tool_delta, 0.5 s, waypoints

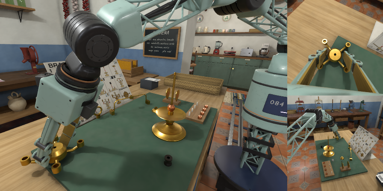R -251 299 331, -44 89 10, 22 0 98, 70. Camera 355, 1 35 94, 100 -3 0

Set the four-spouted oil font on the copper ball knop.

R498500504500500500477
